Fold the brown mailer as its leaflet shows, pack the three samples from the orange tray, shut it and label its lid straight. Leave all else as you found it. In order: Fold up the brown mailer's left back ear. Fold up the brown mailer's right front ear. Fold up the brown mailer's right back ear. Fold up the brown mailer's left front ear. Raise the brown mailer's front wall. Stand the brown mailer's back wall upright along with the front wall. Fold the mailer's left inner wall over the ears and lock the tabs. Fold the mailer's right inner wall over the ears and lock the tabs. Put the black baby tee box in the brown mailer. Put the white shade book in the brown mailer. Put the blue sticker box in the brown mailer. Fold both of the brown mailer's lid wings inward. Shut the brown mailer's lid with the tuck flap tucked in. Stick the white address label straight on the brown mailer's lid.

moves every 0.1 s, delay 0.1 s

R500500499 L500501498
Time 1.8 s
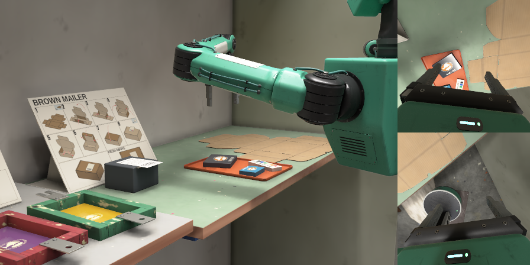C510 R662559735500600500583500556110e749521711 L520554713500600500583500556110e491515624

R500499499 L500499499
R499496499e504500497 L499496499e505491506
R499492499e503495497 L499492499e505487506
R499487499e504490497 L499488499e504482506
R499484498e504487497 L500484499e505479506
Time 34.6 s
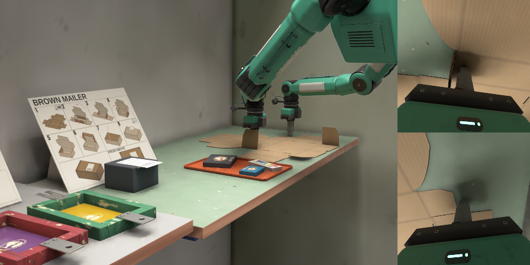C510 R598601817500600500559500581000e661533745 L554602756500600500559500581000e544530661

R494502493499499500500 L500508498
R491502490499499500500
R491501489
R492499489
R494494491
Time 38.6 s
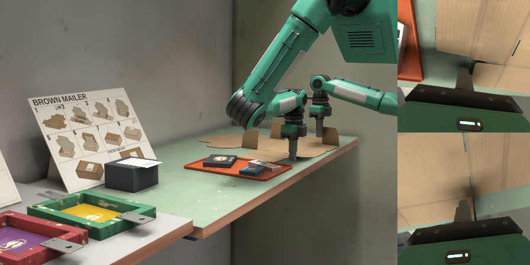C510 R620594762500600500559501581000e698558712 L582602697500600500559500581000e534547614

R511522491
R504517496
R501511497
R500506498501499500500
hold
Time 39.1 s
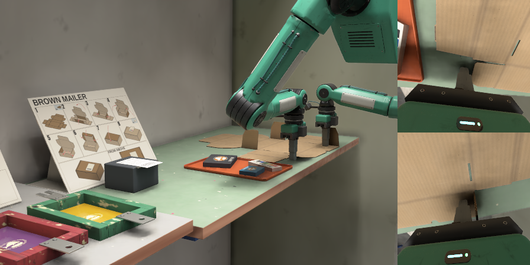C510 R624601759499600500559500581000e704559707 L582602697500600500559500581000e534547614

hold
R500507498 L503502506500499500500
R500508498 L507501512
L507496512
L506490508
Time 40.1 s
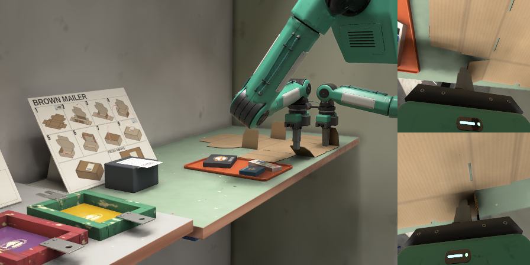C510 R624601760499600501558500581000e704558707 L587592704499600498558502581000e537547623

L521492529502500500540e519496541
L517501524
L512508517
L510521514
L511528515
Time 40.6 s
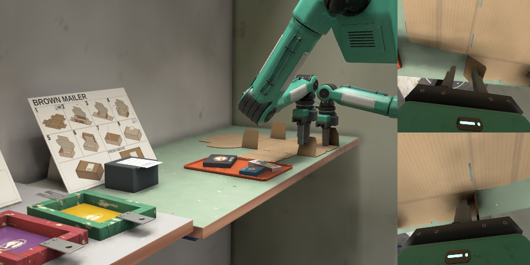C510 R624601760499600500558500581000e704559707 L596592717499600500558500581040e544547636

L509529512
R500507497 L506524508
R498500497 L503514503
R495493497499498499500
R491486500499493500500
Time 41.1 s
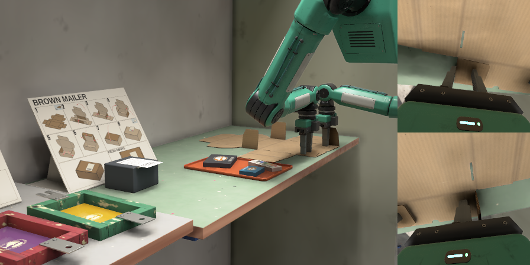C510 R623601759500600500558500581000e704558707 L599601721500600500558500582039e550548639

R488485501500489500500
R486490501500485500500
R484495501500482500500 L500507499
R484498502499481500500 L499502497
R485499501499481500500 L497494494
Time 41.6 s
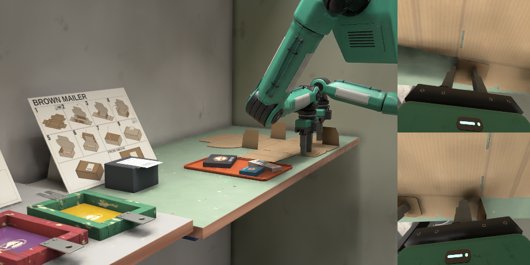C510 R617595760500600500536500593000e701557713 L599601721500600501558499582039e550549639

R485498501500481500500 L493483487500500501500e492494505
R485497499500481500500 L488473478501500502500
R484497499500481500500 L485473469503500504500
R485498499500481501540 L485478465505500507506
R487499501500481501540 L492481467506500510500
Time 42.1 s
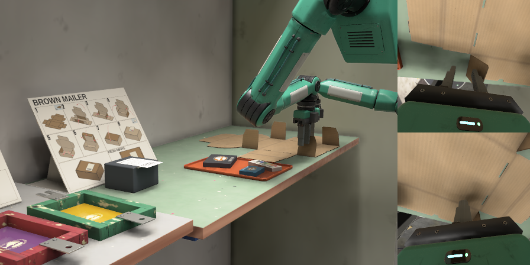C510 R608594761500600500497500600000e695553723 L593589710494600505558499582046e541548630

R489501501500481500540 L501482474507500512500
R489502502500481500540 L512484485509500513500
R490503502500481500540 L519487496510500514500
R490502502500481500537 L523492507510500514500e523499535
R490502502500481500500 L523497514509500513500
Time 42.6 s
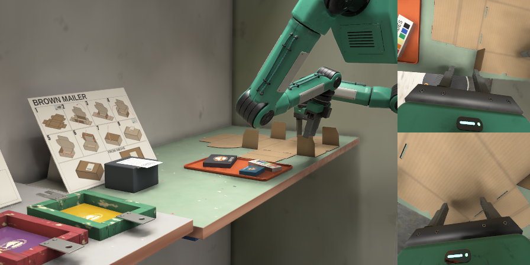C510 R603594762500600500466500594090e693550728 L598581704473594519558500582046e542548630

R490503502500482500500 L517501513507500510500
R490503501500482500500 L511502509504500506500
R490502500500481500500 L505502503502500503500
R490501501500481501500 L502501500
R491502501500481500500
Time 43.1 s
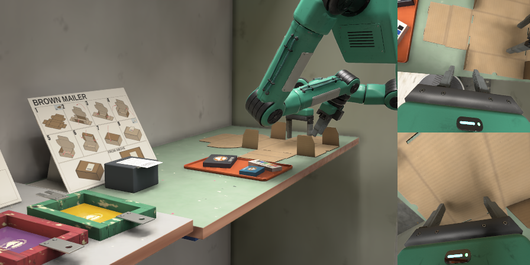C510 R598595764500600500436500577096e689547734 L605581709461588527558500582046e550548640

R491502502500482500500
R492502501499486500500
R495501500500491500500
R498501499500496500500
hold
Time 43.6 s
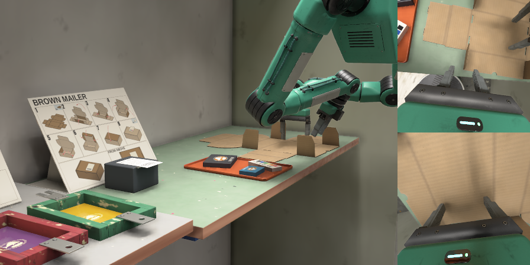C510 R594596765500600500418500558096e686544738 L605581709461588527558500582046e550548640

hold
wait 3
R499501497
hold
hold
R500500498
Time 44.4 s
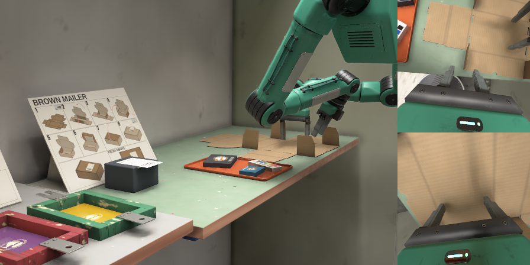C510 R594596765500600499418500558096e686544738 L605581709461588527558500582046e550548640

hold
R501502499 L499502499
R502510502501500500500 L497511503
R503518504 L494520507500500499494
R503519503 L491524507e500497506
R501516500 L491522506500500500475
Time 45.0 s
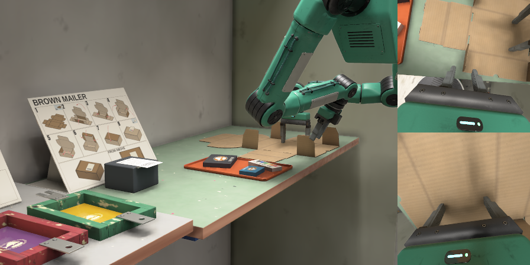C510 R595601766500600500419500558095e686544737 L604586712462588527558500582040e550549639

R502514499 L494516504
L497510503
hold
L499502501
L499500500500500500485
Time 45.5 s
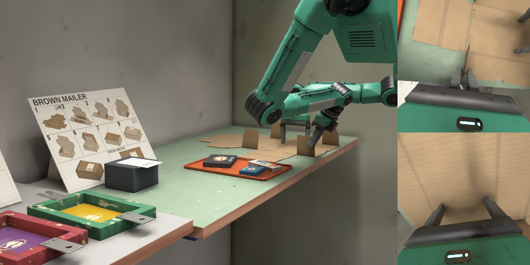C510 R595601766499600500419499558096e686544737 L601592713462588527558500582015e549548638

hold
L499500499500500500500
hold
L498500499
L496496501499500499500
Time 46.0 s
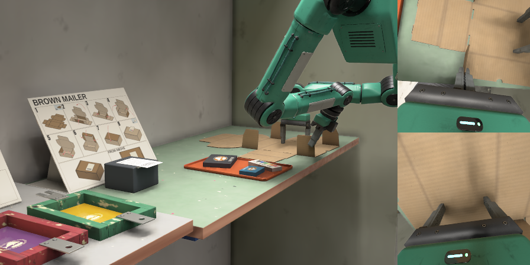C510 R595601766499600500419499558096e686544737 L601592714462588527558499582002e549549638

L493492504498500498500
L489489507497500498500
L486487509498500498500
L484486512500499498500
R504515497 L481487515500499498500
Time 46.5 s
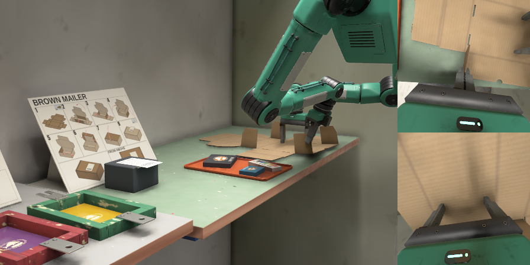C510 R594601767499600500420499560096e685544737 L598589715471594520559501581002e547547638

L478488518501498498500e493488517
L476490519501498499500
L476493520502497499500
L475495521502497498500
L477498520502497498500
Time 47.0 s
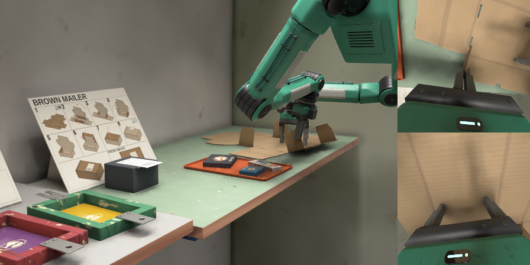C510 R593601768499600500420499560093e685544738 L589587721482598511560502580004e541544640

L477502519501496498500
L478507519501496498500
L477513519501495498500
L477519517500496498500
L476525518501495500500
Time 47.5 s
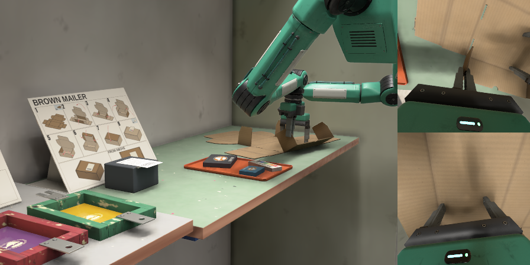C510 R594601767500600501419499558094e685544738 L583586726495600503561501579005e539541642

R498503502500500500500 L498503502500500500500
L501503498500500501500
hold
hold
L498503497
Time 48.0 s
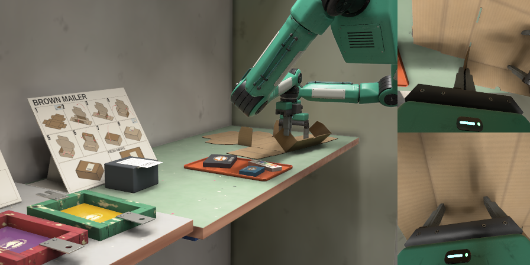C510 R593601768500600500418499558096e685544738 L582585728498600503563499578003e539541642

L498503498499498502500
hold
R502501498 L497503498498498501540
R501498497 L497503498498498501540
R500496499500502500506 L498502498500499504540
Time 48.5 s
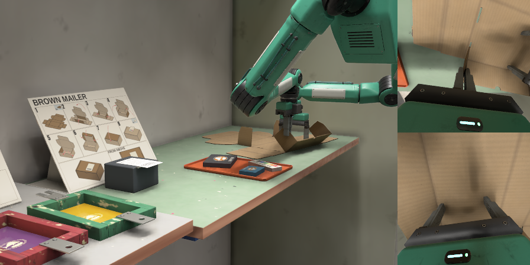C510 R594601768500600501419499558096e685544738 L581586728498600503563499578015e538541642

R499496504500505500500 L501498499506502509520
R499499508500508500506 L501497499510504513500
R499501509500510500500 L500497499512505515500
R498501508500509499500 L499497499510505513500e501493511
R499501504500505499500 L499498499505503507500
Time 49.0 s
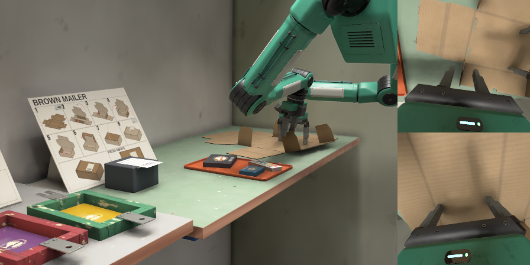C510 R593600772500600500426500568108e684544738 L582584728480596517567501574046e538541641

L499500499
hold
hold
hold
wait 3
L500501498
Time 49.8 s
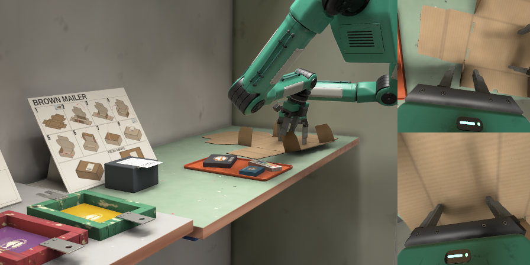C510 R593600773500600500428500570108e682543738 L582584729476595520568502573046e537540641

L500501497
hold
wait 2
R502503496 L503504496506500506497
R503506494 L506506493511500512500
R503509495 L507507491513501514497
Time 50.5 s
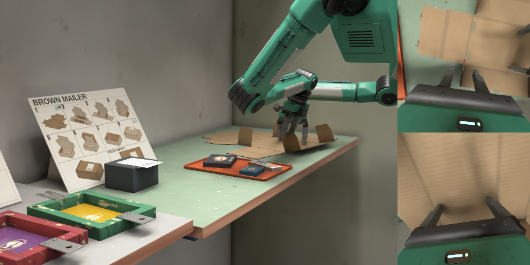C510 R593600772500600500428500570108e683543738 L582584728474594522568502573042e537540641

R502512496 L507506491513501514493
R502516497 L507507492513501514500e510503507
R502520497 L507507493514501514479e511503509
R502521497 L503507497513501514500e511503509
L501507499512500512500e512503510
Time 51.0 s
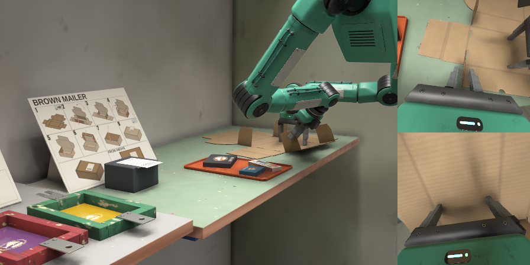C510 R593601772500600501428499570108e683543738 L586587724452576544569502573015e540543639

L500504501508500507500e509501510
Le506500509
hold
L498501500499500500485
hold
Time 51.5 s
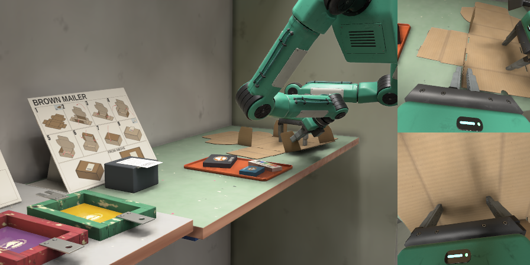C510 R593601772500600500428499570108e682544738 L587588723444564552569501573015e542544639

hold
hold
hold
hold
hold
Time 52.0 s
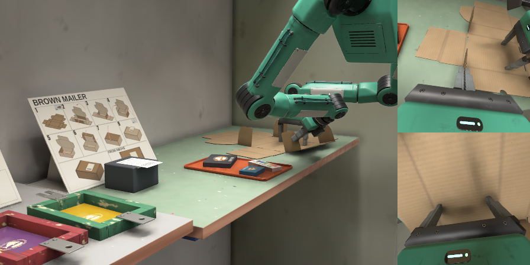C510 R593601772500600500428499570108e682544738 L587588724445564553569500572002e542544639

L494499501
L491497504498499500500
L488495507498499500500
R503521497500500499500 L485494510498499500500
L484493512495498497500
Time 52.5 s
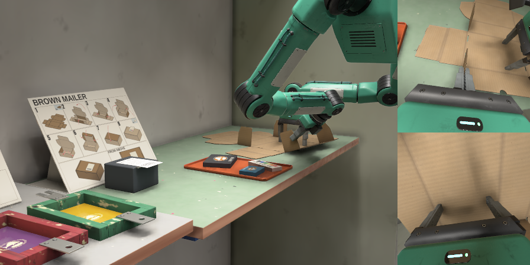C510 R593601772500600501429499571108e682544738 L586588725448569550570501571002e540543639

L484494513492497493500
R504522495 L485496513492497492500
L485498513492497492500e500491517
L484500514492497492500e500490518
L484502514492497492500
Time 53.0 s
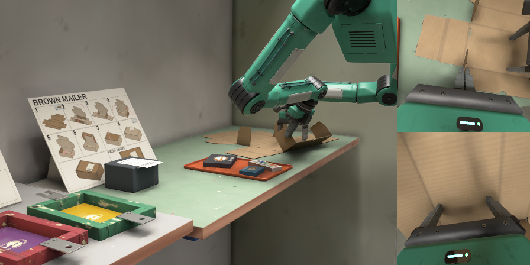C510 R593601772500600501430499572108e682544738 L581586729465587533570501571002e536540640

L483504514492497493500
L483506514492497493500
L483508514492497493500
L483510514492497493500
L483513514492497493500
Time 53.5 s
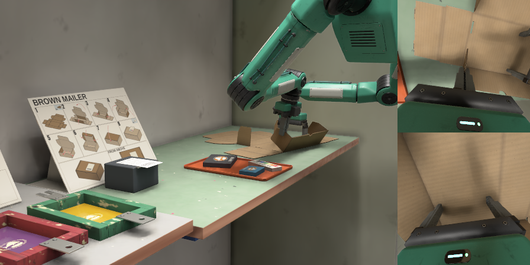C510 R593601772500600501430499572108e681543738 L577586733489599509570501571002e536537645

L484515513492497493500
L485517512492497494500
L486518511492498493500
L487520509492498493500
L488520508493498494500
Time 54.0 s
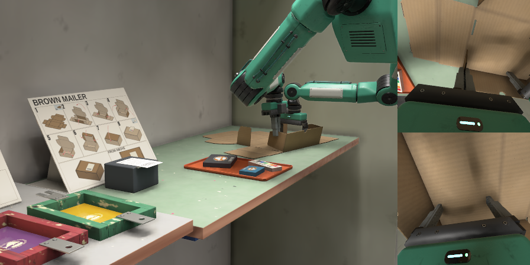C510 R593601772500600501430499572108e682543738 L573588737510599490570501572002e538534651

L492518505497498498500e510493518
hold
hold
hold
L496513500503499505540
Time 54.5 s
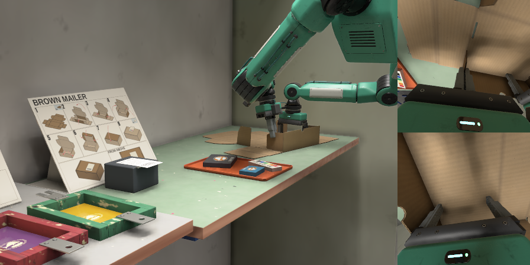C510 R593601772500600501430499572108e682544738 L571589739518597482569501572002e540532656

L496513500503499505540
L497513500503499505540
L500503500503500503521
hold
hold
